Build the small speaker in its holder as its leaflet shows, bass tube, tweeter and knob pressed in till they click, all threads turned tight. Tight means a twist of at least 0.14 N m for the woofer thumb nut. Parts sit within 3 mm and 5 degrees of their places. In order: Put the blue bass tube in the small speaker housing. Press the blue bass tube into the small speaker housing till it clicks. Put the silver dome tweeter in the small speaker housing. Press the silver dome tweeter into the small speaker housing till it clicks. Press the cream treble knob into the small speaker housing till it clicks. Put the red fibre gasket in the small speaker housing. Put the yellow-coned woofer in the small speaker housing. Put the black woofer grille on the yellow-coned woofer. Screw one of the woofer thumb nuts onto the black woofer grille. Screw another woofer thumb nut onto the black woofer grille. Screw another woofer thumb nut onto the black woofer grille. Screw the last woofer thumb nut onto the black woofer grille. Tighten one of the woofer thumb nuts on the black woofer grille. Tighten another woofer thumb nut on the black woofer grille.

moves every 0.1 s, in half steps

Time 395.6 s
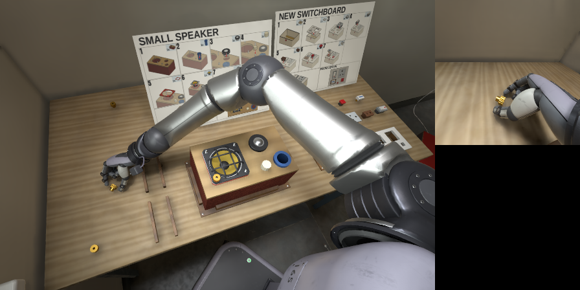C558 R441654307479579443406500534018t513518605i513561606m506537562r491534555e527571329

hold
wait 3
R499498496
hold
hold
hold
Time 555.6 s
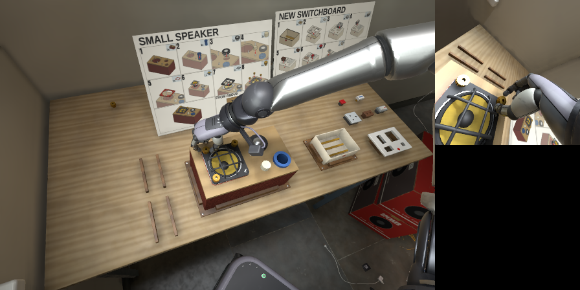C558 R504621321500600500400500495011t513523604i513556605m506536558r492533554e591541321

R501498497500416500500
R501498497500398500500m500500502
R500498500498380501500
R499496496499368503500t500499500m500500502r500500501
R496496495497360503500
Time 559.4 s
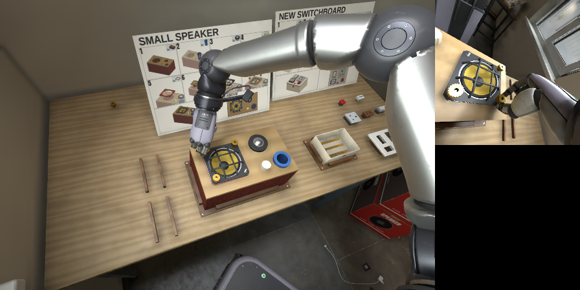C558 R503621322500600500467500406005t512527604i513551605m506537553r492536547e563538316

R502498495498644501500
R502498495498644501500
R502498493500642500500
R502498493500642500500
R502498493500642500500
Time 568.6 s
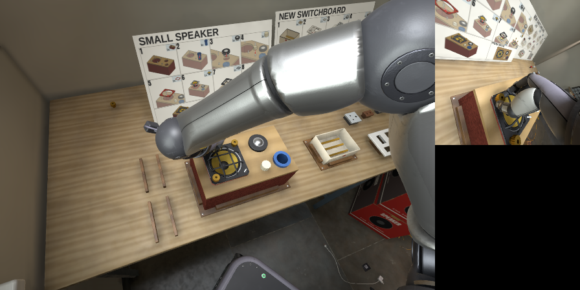C558 R505622321501600500567500574004t515528604i513552605m505537553r492536547e541525289

R494498502500428500500t501500500i500500499
R494498502501390502500t500499500i500501500
R496498501501368502500t500498500i500501500e548452487
R499498498500360500500t501499500i500501500
R501498496500358500500
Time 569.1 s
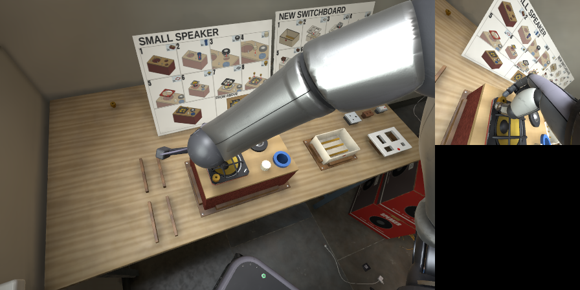C558 R504621322499600501503499600009t515524604i513554605m505537553r492536547e548518288

R502500495499358498500i500499500e580480543
R504500494499358498500i500499500
R504500494499358498500t499502499
R503500497500358500500
R501500497500358500500
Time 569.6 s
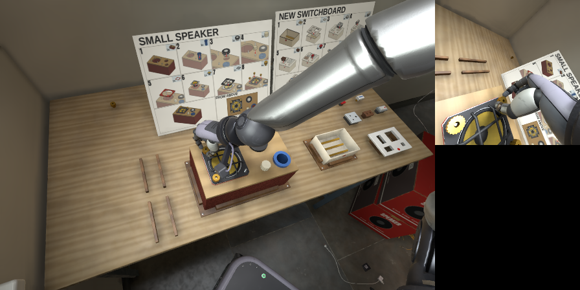C558 R504621321500600500417500556008t515525604i513554605m505537553r492536547e567517300

R502500499501358502500
R503500503501358502500e553564568
R504500505501358502500
R502500506501358502500
R499500504500358500500
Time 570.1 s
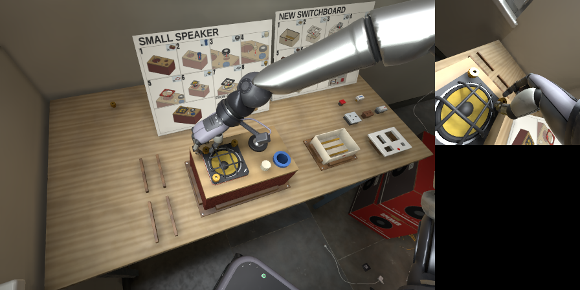C558 R504621320500600500409500459008t516525604i513554605m505537553r492536547e576529314

R499500504500358500500
R497500503500358500500
R496498501500360500500t498502500e406556500
R497498499498360501500
R497498497498358501500
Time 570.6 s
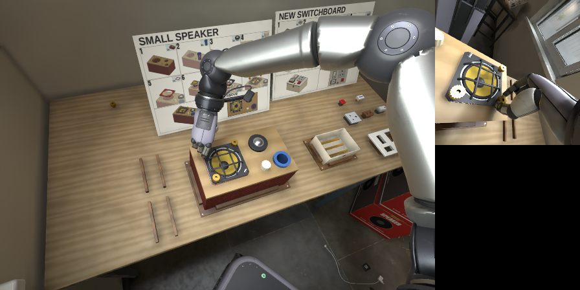C558 R504622321500600501487501401008t515525604i513554605m505537553r492536547e562541316

R496498495498358501500
R496498495497386499500
R496498495499430498500
hold
hold
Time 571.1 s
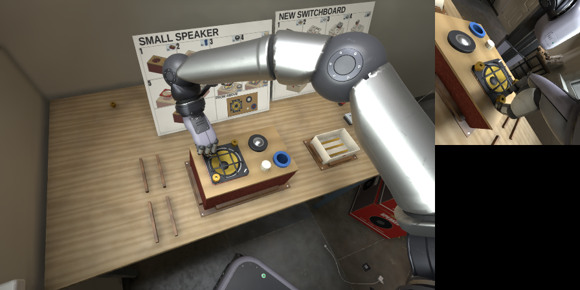C558 R504621321501600499554499416008t514525604i513554605m505537553r492536547e549546312

hold
hold
Rt500502499
hold
R501498496
R500498494t501501499
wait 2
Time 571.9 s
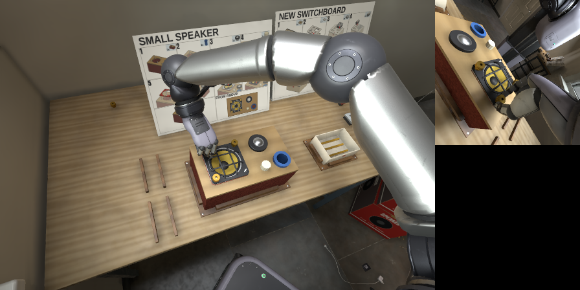C558 R504622321500600500554499416008t515525603i513554605m505537553r492536547e548546312

Rt500502500
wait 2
Rt497498501i500498501m500499509r500498508
Rt497501500i500499500
Rt498507498i501494498m500500505r500499505
Rt500516496i502487495m500501498r500501498
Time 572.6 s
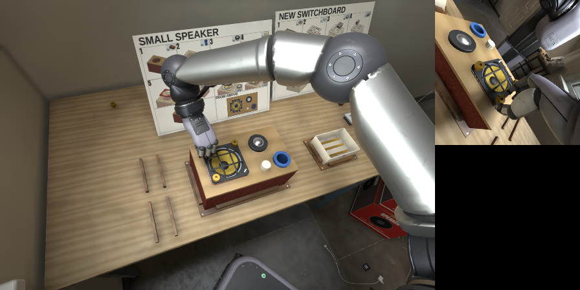C558 R504622321500600500555499416006t513525604i513551604m506536560r492534554e548546312

R501500497500510500500t501517495i502486495m500500497r500500498
R501498497500548500500m500500497r500500498
R501498497500592500500m500500497r500500498
R504498501500624500500t504514496i502488496
R507498502500638500500t506514496m500500497r500500498
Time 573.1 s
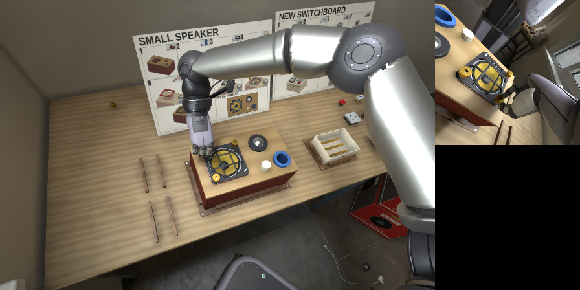C558 R503622321500600500509500400002t508529603i513549604m506537556r492534550e555544315

R506498500500642500500e600452517
R506498498498644501500t508514496m500500498r500501498
R505498496498644501500
R507498495498644501500t509514495m500501499r500501498
R506498493498644501500
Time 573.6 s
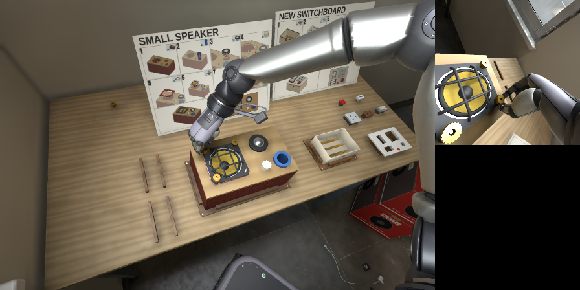C558 R503622322500600501421500439002t508528603i514548604m506537553r492535548e573534316

R505498492498644501500
R505498490498644501500t510514496i501491497r500501499
R505498490498646501500
R504498488500646500500t512514495i501492497e440438430
R504498488500644500500t513513496i501494498
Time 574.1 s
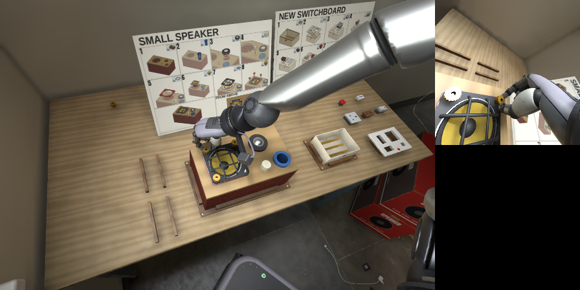C558 R504622322499600500407499536003t507527604i513548604m506538553r492536547e573521306

R504498488501644497500t511510498i500497499
R502498487501642497500t510508498e372466383
R498498488502642499500e376486383
R495498491503640501500t509507498i501494498e399508416
R493500492503640501500t509509497i501491497
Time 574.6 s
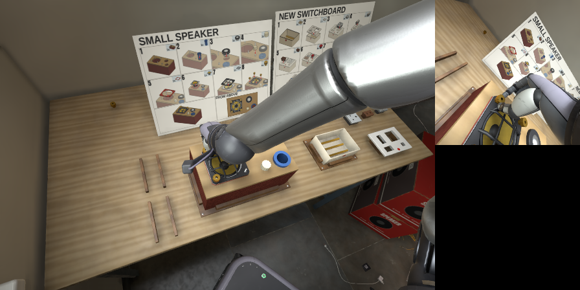C558 R505621322499600501480499598005t509527604i513551605m506538553r492536547e551515286

R493500492500640500500t511512496i502489496
R493500492497642499500t510516495i502488496
R495500491497636499500i502487495
R493500492497598499500t506516494
R493500494497556499500
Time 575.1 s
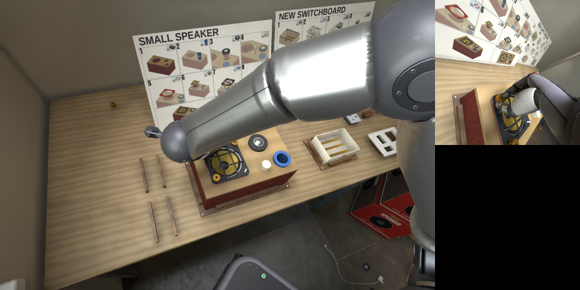C558 R505622321501600500562499578004t515528604i513552605m506538553r492536547e540524286

Rt504514495i502486495
hold
Ri503484494
R494500500
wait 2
R497500499500500500500t502512496
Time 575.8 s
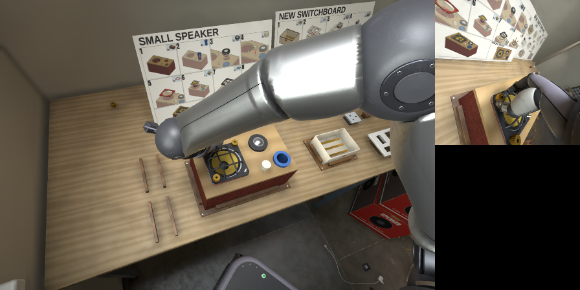C558 R505622320501600500567500574004t515528604i513552605m506538553r492536547e540525287

hold
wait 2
R496498501501454502500t501512496i502486495
R494498502501410502500t501505498i501494498
R492498503501374502500t500499500i500501500e539450479
R492498501501362502500t500499500i500502500e543452478
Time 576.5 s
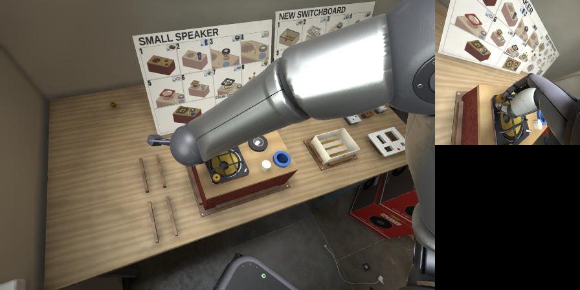C558 R505622321500600500535500594006t514527604i513553605m506538553r492536547e543520286

R494498500500358500500t501498500i500502500e546458485
R501500496500360500500e561468516
R504500492499360498500e587484564
R505502492497360499500
R504500494497358499500t499502500
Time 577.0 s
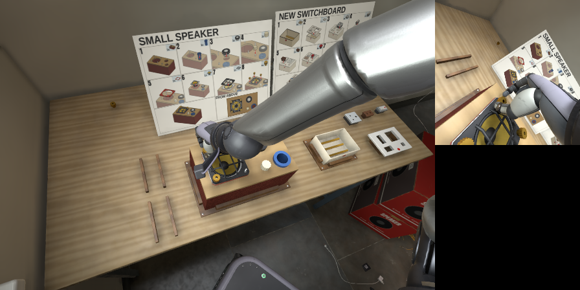C558 R504621321500600500440500580010t516524604i513555605m506538553r492536547e557515292

R503500497500358500500t499499500m500499503r500499503
R502498499501358502500t498498500i500501500m500499506r500498505
R502500499501358502500r500498505
R503500501501358502500m500500502r500499504e556572571
R503500503501358502500m500500502
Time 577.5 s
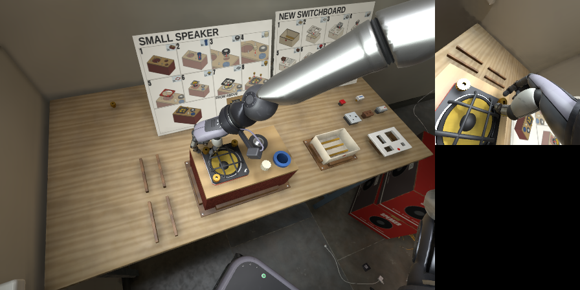C558 R504622320500600500400500492011t514523604i513556605m506537558r492534552e576525311

R501498504501358502500r500500502
R501498502501358502500r500500501
R501498502500358500500m500500501
R500500500500358500500t499501500
R499500498499358498500
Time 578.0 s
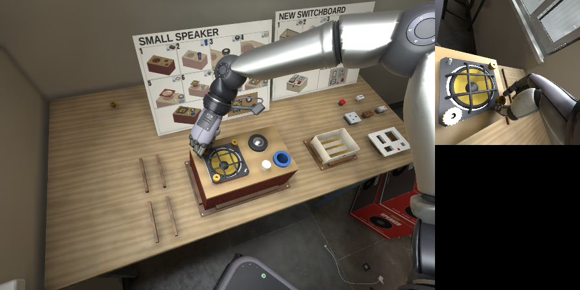C558 R504622321500600501454500411011t513522604i513556605m506536560r492534554e569539318

R501498496497358499500m499500501
R501498496497358499500t500499500m499500502r500500501
R501498496497364499500
R500498494499400498500r500500501
R500498494499442498500
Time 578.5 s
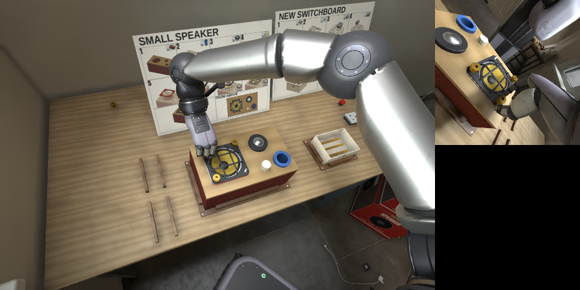C558 R504622321500600499546500411012t513522604i513556605m505536562r492534555e551547314

hold
R504498499i500501500
Rr500500501
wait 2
Rt500501500
Rt500504500i500497500
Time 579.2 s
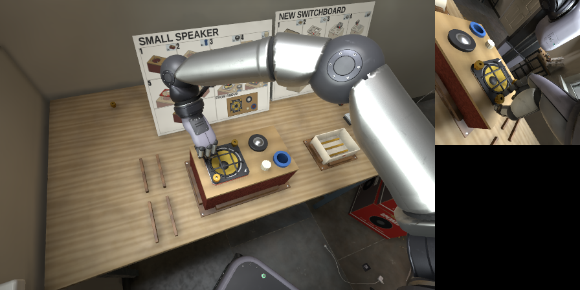C558 R503621321501600499555499416012t513522604i513556605m505536562r492534556e549548313

hold
hold
Rt500501500
Rt500503499i500497499r500500499
Rt501510497i501491497m500500498r500500497
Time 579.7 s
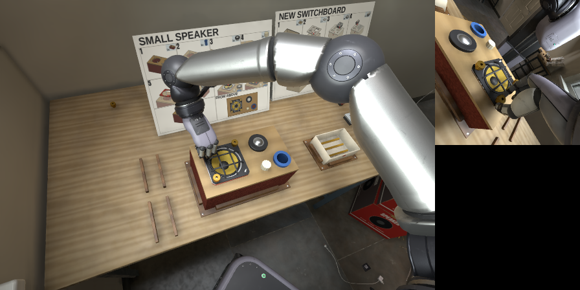C558 R504622321501600499555499416007t513525604i513553604m505536562r492534555e549548313

Rt501512497i501489497m500500497
R501498497500502500500t501510497i501492498
R501498497500526500500t501510497i501492498m500500497r500500498
R501498497501560502500t501511497i501491497r500500498
R501498497501588502500m500500497r500500498
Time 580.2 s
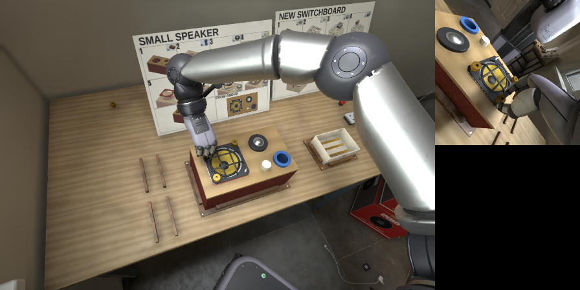C558 R504622321500600500538500408005t512527604i513551604m505536557r492534551e551547314

R501496497500604500500t502512497i502490497r500500498e565472521
R501496497500610500500t503514496i502488496m500500497r500500498
R501498497500612500500t504516495i502487496r500500498
R501498497500612500500r500501498
R503498497498612501500t506516495m500501498
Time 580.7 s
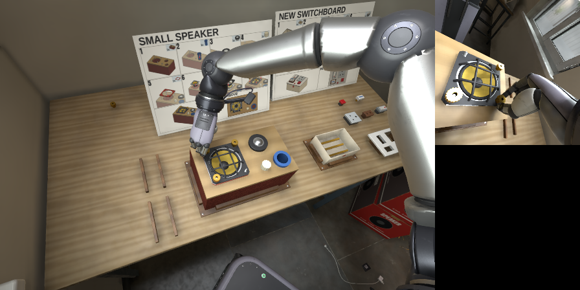C558 R503622321500600500463500407004t510527604i513550605m505536554r492535548e565541318

R502498495498588501500i502488495r500501499
hold
hold
R502498493500508500500
hold
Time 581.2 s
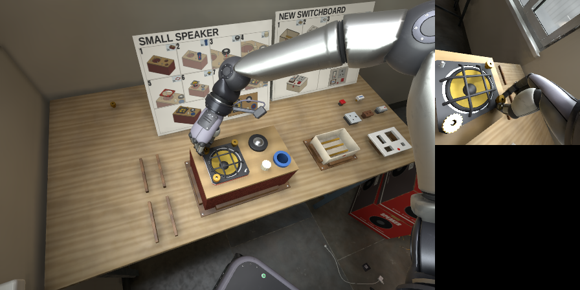C558 R504622322500600500437500423005t510526604i513550604m505537553r492535548e573537318

hold
hold
R501498496t508516494i502489496r500501499
hold
hold
hold
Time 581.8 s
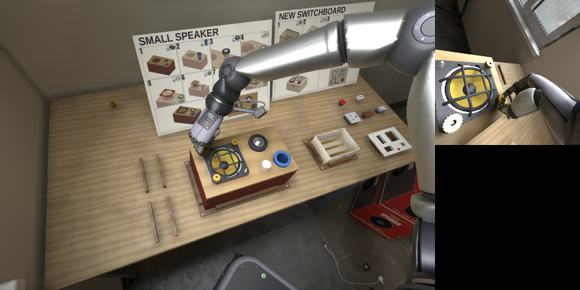C558 R503622322500600500436499423005t511527604i513550604m505537553r492536547e573537318

Rt505512496i501491497
Rt501504499i500497499
Rt500499500i500501500
R502498493t500498500i500502500
Rt501498500i500503500
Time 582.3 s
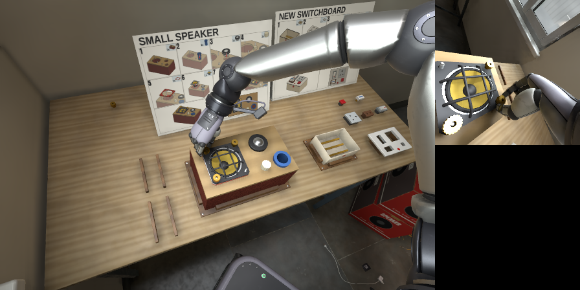C558 R504622321500600500436499423009t510524604i513552604m505537553r492536547e573537318

Ri500502500
Ri500501500
hold
hold
Rt501501500
hold
R501498497
hold
Rt501502499
hold
R499498498
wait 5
R499498498t499501500
hold
hold
R500498500
hold
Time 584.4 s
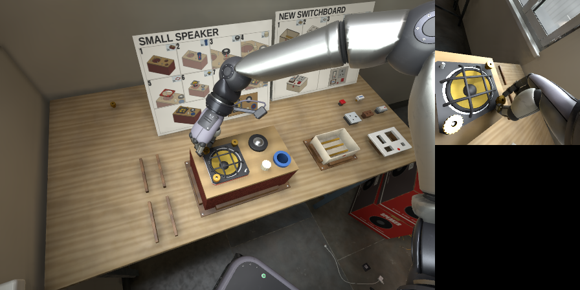C558 R504622321500600500436500423010t511523604i513554604m505537553r492536547e573537318

hold
hold
Rt502502501i500499501m500499510r500497509
Rt502503501
Rt501503501i500497501
Rt501499500i500495500
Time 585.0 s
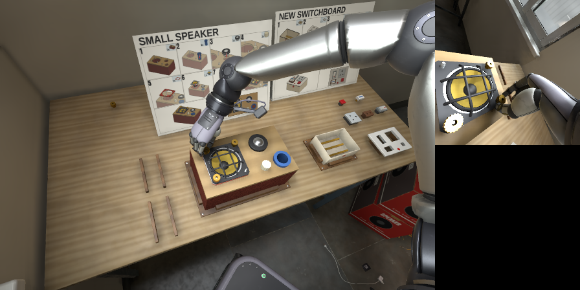C558 R504622322500600500436500423007t512525605i513553606m505536562r492533555e573537318

Rt500501500
Rt502515495i502487495m500500499r500501499
Rt503528489i504477488m500500497r500500497
Rt505535482i507469482
Rt506533483m500500497r500500498
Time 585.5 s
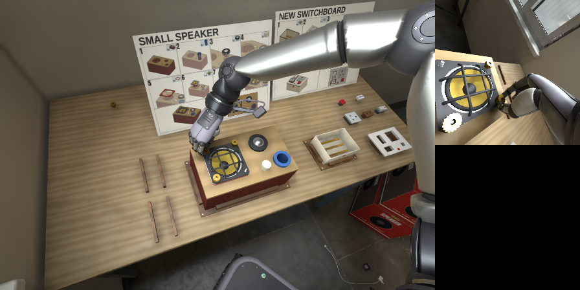C558 R503622322500600500436499423002t509528603i514550605m505536560r492534553e573537318

Rm500500497r500500498
Rt508531484r500500498
Rt509531484m500500497r500500498
hold
Rm500500497r500500498
hold
Rt505517494i503484493m500500499r500500499
Rt499500500i500499500m500500501r500500501
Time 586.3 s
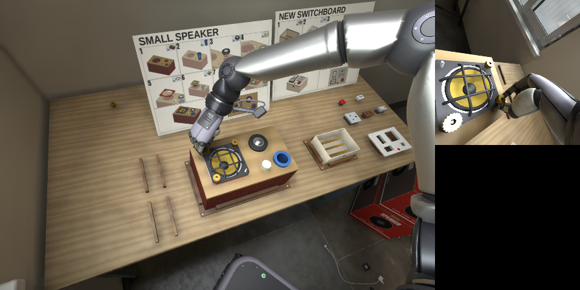C558 R503622322500600500436499423003t509528604i513550605m505537554r492534549e573537318

Rt500499500i500501500
Rt500498500i500502500
Rt501497500i500503500m500500501
hold
Ri500502500
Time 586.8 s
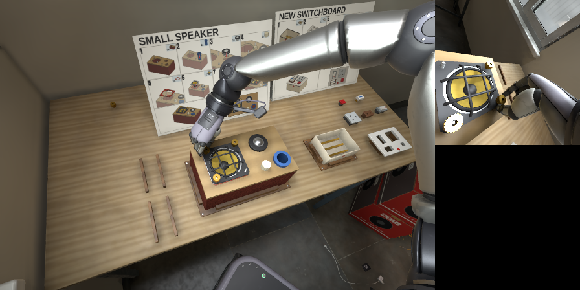C558 R504622322500600500436500423009t509524604i513554605m505537556r492534550e573537318

Rt502498500m500500502r500500502
Rm500499503r500500503
R501498496502498499500t502499500m500499503r500500504
Rt502500500i500501500m500499503
Rm500500502r500500502
Rm500500502
